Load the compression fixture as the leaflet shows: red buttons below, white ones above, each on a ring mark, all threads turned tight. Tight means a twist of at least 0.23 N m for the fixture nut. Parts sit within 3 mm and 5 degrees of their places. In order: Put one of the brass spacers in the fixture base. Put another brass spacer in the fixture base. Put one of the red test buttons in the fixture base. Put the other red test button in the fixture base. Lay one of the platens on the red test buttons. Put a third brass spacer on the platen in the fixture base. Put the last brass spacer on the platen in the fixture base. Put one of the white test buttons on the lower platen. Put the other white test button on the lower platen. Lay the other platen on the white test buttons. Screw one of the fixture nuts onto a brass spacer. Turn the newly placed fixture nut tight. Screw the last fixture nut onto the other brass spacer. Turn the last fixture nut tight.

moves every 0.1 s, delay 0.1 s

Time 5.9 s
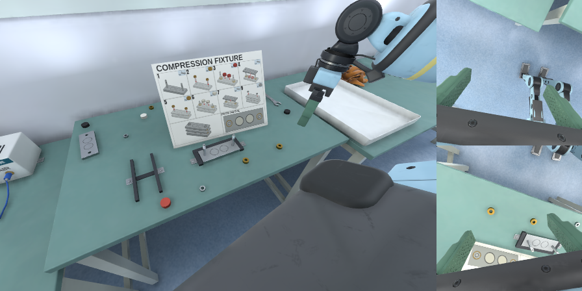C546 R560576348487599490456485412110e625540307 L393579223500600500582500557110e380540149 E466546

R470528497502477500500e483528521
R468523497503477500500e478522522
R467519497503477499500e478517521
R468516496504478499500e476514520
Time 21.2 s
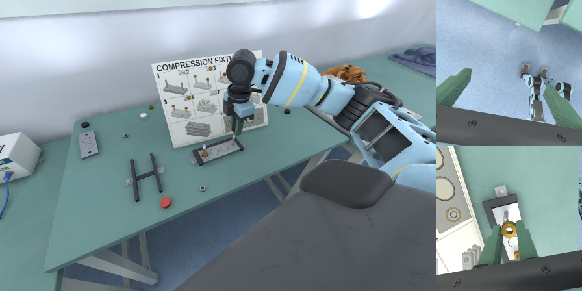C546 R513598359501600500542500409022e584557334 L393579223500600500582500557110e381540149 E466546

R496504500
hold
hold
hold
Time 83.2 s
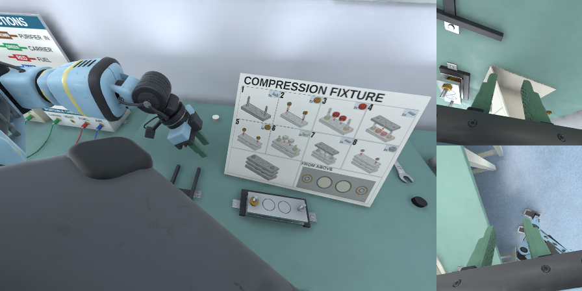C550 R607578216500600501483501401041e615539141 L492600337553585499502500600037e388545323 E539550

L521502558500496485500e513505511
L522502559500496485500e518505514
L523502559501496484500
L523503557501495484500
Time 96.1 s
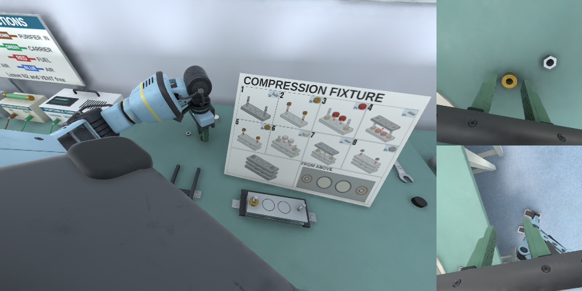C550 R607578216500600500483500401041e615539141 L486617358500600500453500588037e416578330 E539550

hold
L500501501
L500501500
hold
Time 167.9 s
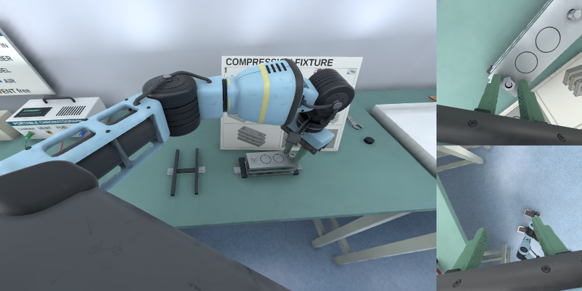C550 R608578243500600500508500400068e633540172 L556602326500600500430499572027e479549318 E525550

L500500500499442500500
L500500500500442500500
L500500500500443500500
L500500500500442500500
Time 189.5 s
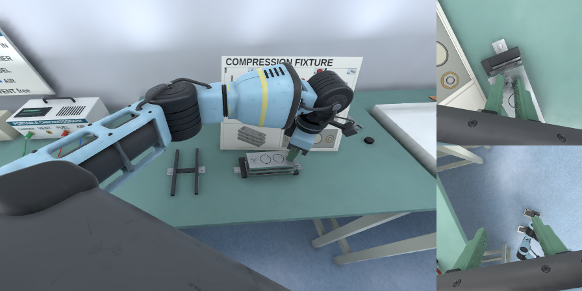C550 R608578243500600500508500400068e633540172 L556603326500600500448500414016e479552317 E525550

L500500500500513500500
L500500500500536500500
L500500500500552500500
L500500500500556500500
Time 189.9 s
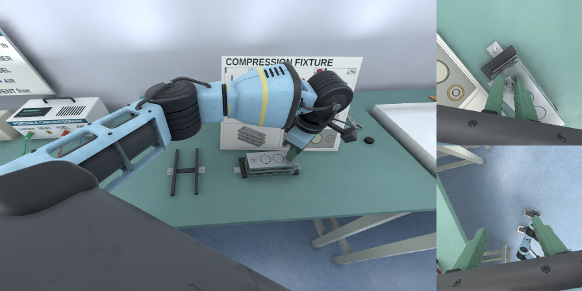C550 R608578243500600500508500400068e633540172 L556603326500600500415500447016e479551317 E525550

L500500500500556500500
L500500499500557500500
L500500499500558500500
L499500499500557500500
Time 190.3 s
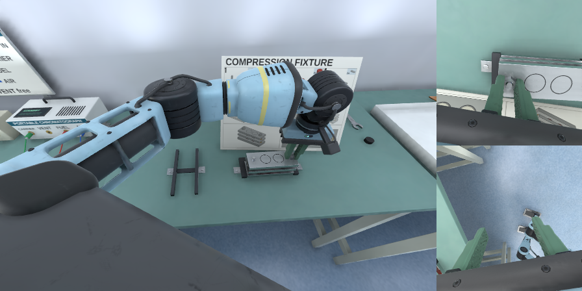C550 R608578243499600500508500400068e633540172 L556603326500600500404500529016e479550317 E525550

L499500499500557500500
L499500499500557500500
L499500500500557500500
L499500500500558500500
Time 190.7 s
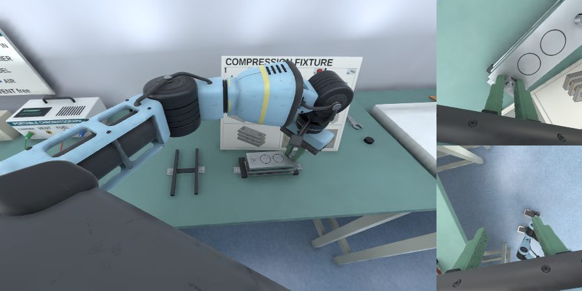C550 R608578243499600500508500400068e633540172 L556603326500600500460500592016e479549318 E525550

L499500500500557500500
L499500500500557500500
L499500500500557500500
L499500500500557500500
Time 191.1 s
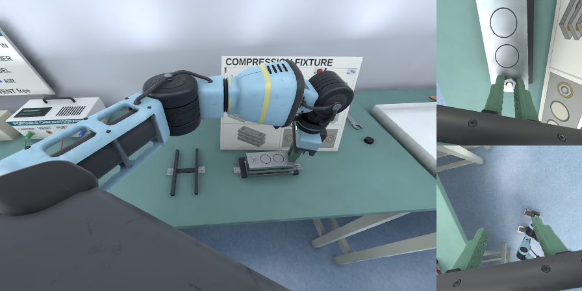C550 R608578243499600500508500400068e633540172 L556603326500600500544500590016e479548318 E525550

L499500500500556500500
L499500501500557500500
L499500501500558500500
L499500501500557500500
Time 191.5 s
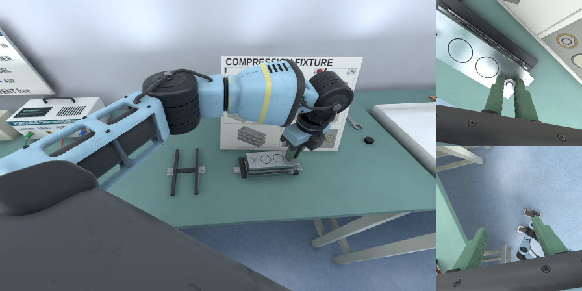C550 R608578243500600500508500400068e633540172 L556603326500600500594501535016e479548318 E525550

L499500501500557500500
L499500501500557500500
L500500501500556499500
L500500501500557499500
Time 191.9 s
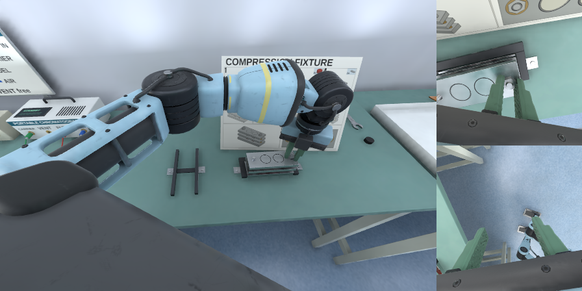C550 R608578243500600500508500400068e633540172 L556603326500600500582500443016e479547318 E525550

L500500501501545500500
L500500501501522500500
hold
hold
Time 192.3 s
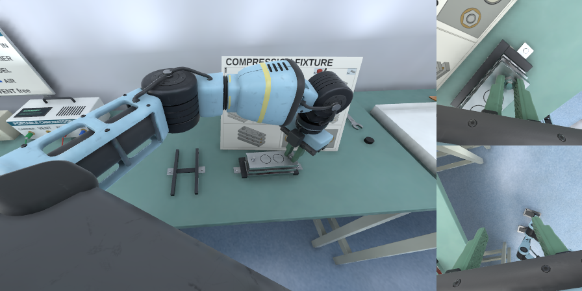C550 R608578243500600500508500400068e633540172 L556603326500600500553500415016e479547318 E525550

hold
L500500500500500500515
hold
hold
hold
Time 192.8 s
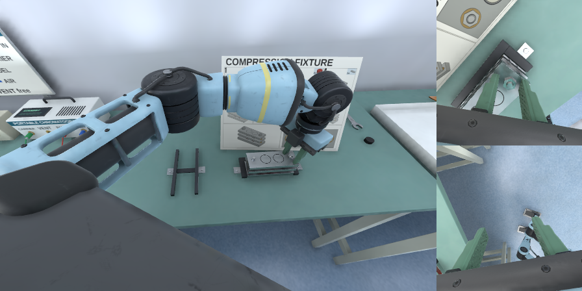C550 R608578243500600500508500400068e633540172 L555603326500600500553500415031e479547318 E525550

L500498500500499500500
L497489500500497500500
L490480501500493500500
L470483504500480500500
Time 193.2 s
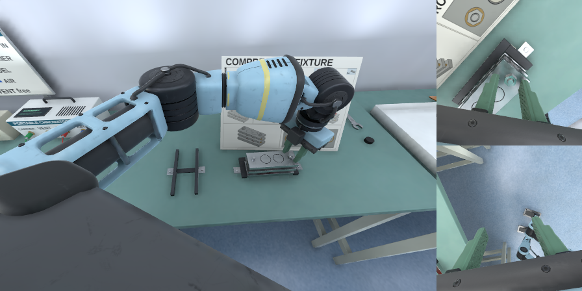C550 R608578243499600500508500400068e633540172 L554599326500600500557500418031e477544319 E525550

L449492508500467500500
L439497509500460500500
L437499508500457500500
L437501508499456500500
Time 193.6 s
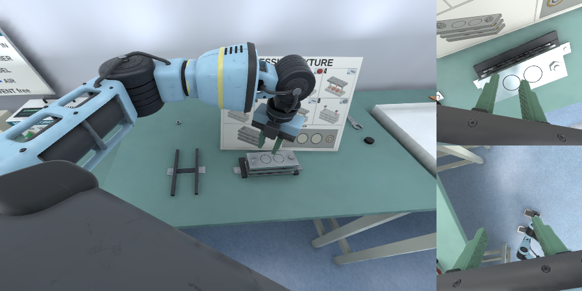C550 R608578243499600500508500400068e633540172 L530597329500600501592500461031e453544328 E525550

L438502508499456501500
L437504508499456501500
L438506508499456500500
L438507509499456500500e441501491
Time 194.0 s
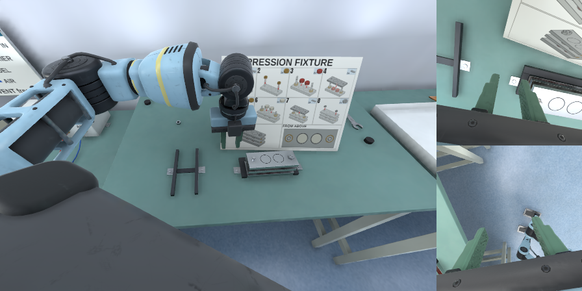C550 R608578243499600500508500400068e633540172 L502598333500600500597500526031e425546328 E525550

L439507511499457501500e442500486
L443507519499457501500e450501484
L450507530500456500500e459501484
L460508542500457500500e475502489
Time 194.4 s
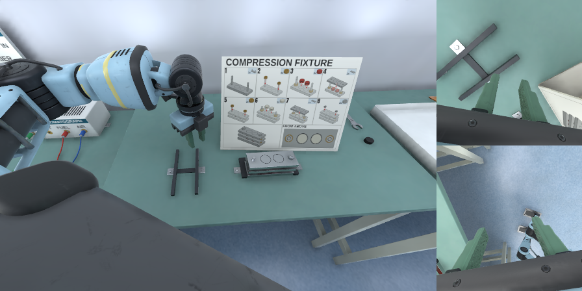C550 R608579243499600500508500400068e633540172 L478601341500600500560500580031e403546321 E525550

L469506552500457500500e490501495
L474507556500457501500
L476508556500457501500
L479510551500461500500
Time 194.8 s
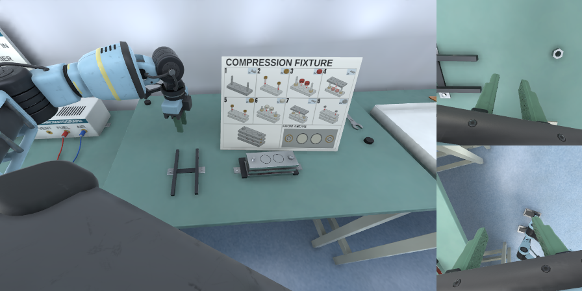C550 R608579243500600500508500400068e633540172 L465604365500600499499501600031e402547321 E525550

L482513544501467500500
L489515528501478500500
L496516513501488500500
L500510504
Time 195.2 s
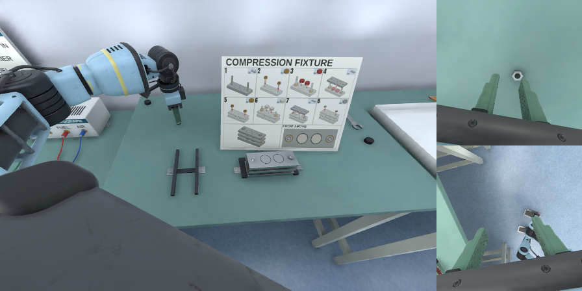C550 R608579243500600500508500400068e633540172 L459611378500600500463500593031e406550322 E525550

hold
L500500501500500500500
hold
hold
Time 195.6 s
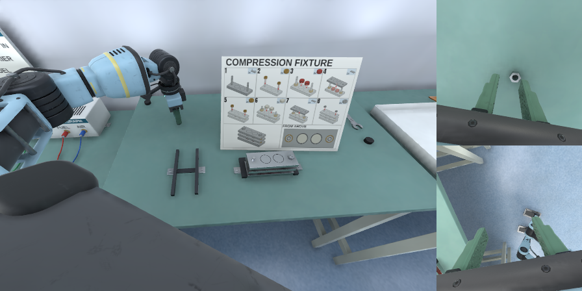C550 R608579243500600500508500400068e633540172 L459611378500600500462500593031e406550322 E525550

L500501501500494500500
L499503503500487500500
L499504505500484500500
L499504505500483500500
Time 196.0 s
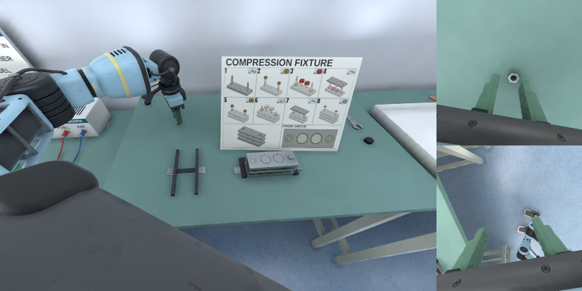C550 R608579243500600500508500400068e633540172 L459612379500600500448500586031e407551323 E525550

L499504504500483500500
L499504502500484500500
L500505501500484500500
L500506501500483500500
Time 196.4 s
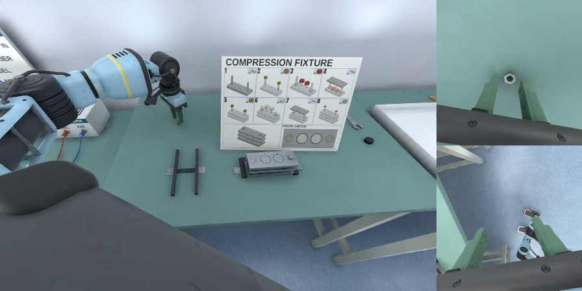C550 R608579243500600500508500400068e633540172 L459614380500600500428500570031e408552323 E525550

L500506501500483500500
L500506500500485500500e500499500
L500506500500488500500
L500506500500492500500
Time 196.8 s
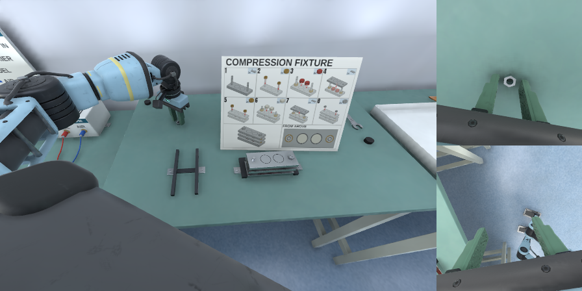C550 R608579243500600500508500400068e633540172 L458617381500600500414500551031e408552323 E525550

L500505500
L500502500500499500500
hold
hold
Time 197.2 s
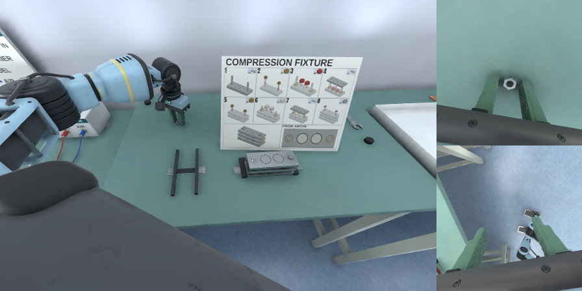C550 R608579243500600500508500400068e633540172 L459618381500600500412500548031e409553323 E525550

L500500500500500500469
hold
hold
hold
L500494499
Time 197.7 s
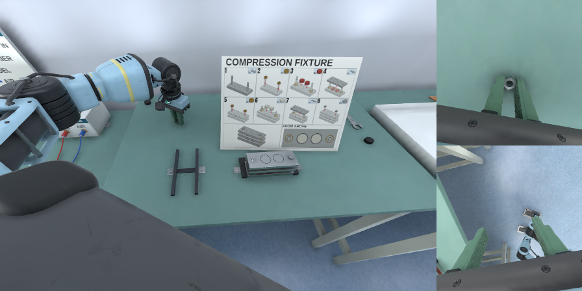C550 R608579243500600500508500400068e633540172 L459618381500600500412500548016e409553323 E525550

L500483499
L505473492500497500500
L513468479500491500500
L521472466500484500500
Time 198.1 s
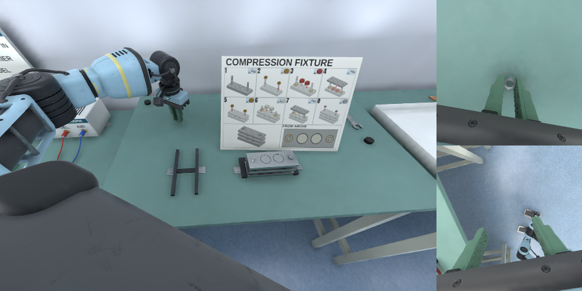C550 R608579243500600500508500400068e633540172 L460610378500600500411500545016e406549322 E525550

L527483457500479500500
L531492452499477500500
L532495451499476500500
L532495451499475500500e506497503
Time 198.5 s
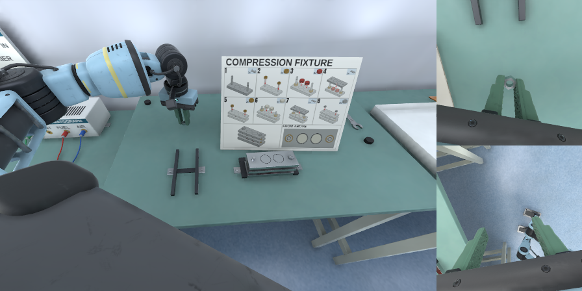C550 R608579243499600500508500400068e633540172 L472603359500600501401500515016e405548322 E525550

L532494450499475500500
L533493452499476500500
L536494453499476500500
L541495460499475500500
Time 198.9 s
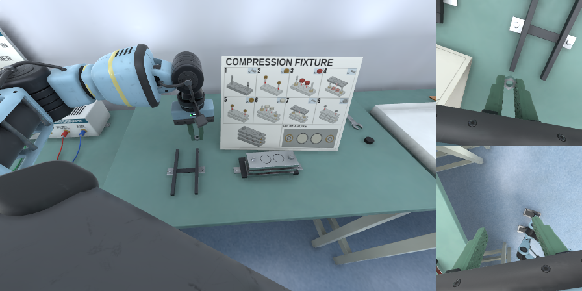C550 R608578243500600500508500400068e633540172 L487600338500600501402500478016e413548325 E525550

L548494470499475500500
L554494479500476500500
L556495485500476499500e555495506
L554496487500477499500e553496502
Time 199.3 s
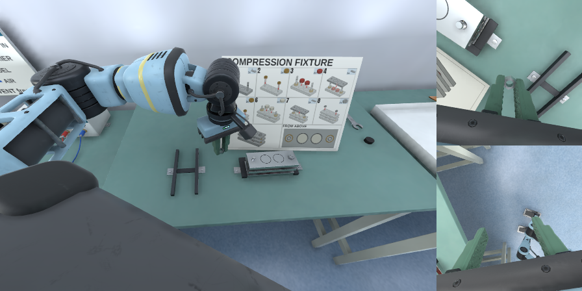C550 R608578243500600500508500400068e633540172 L508597326499600500417500445016e435547329 E525550

L549497489500479499500e548498498
L537501492500485499500
L523505496500491500500
L511506498500496500500
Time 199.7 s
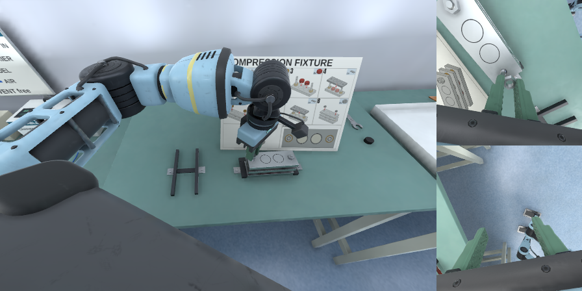C550 R608579243500600500508500400068e633540172 L527597322500600500435500424016e451547328 E525550

L505503499
hold
hold
hold
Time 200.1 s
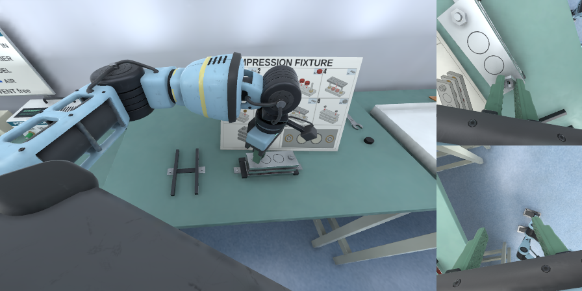C550 R608579243500600500508500400068e633540172 L529598321500600500436500423016e453548327 E525550

L499500501
L498501502
L497502503
L497502503
L497502503
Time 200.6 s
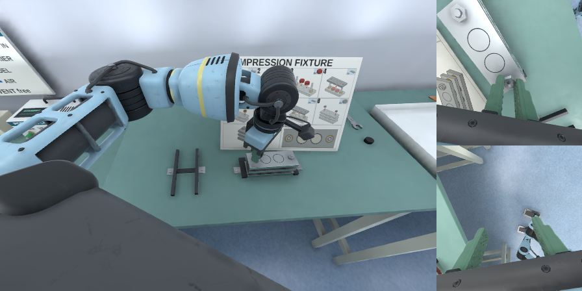C550 R608579243500600500508500400068e633540172 L528599323500600500436500423016e451548328 E525550

L497502503
L496502504
L496502504
L498502502
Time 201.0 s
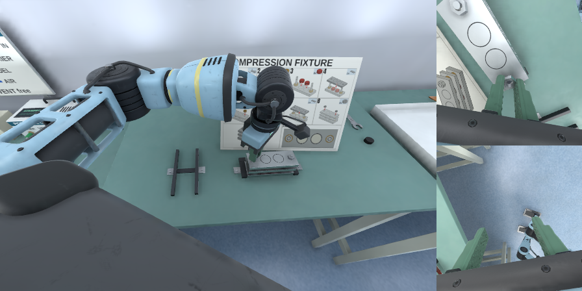C550 R608579243500600500508500400068e633540172 L527600324500600500436500423016e450548328 E525550

L499502501
L500503500
L500503500
L500503500
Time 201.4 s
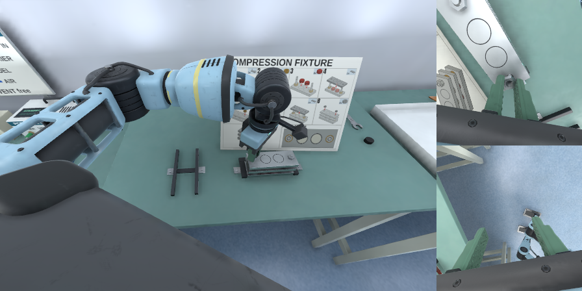C550 R608579243500600500508500400068e633540172 L526601324500600500436500423016e449549328 E525550

L500503500
L500504500
L500504500
L500500500
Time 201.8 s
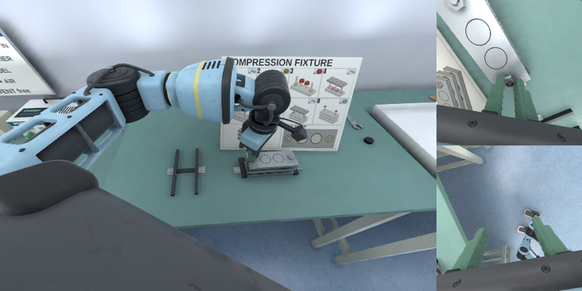C550 R608579243500600500508500400068e633540172 L526602324500600500436500423016e450550328 E525550

hold
hold
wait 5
L500500500500504500500
L500500500500524500500
